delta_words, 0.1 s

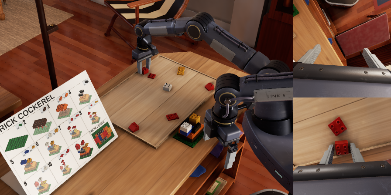R -4 1058 1502, 0 100 0, -76 0 -65, 42. L 215 816 751, 0 100 0, 38 0 -92, 110. Base. Camera 1084, 1 64 77, 100 -1 0

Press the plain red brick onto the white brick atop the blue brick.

R away 1 tipaway 0 close 40 L right 0 tipaway 0 B500500500
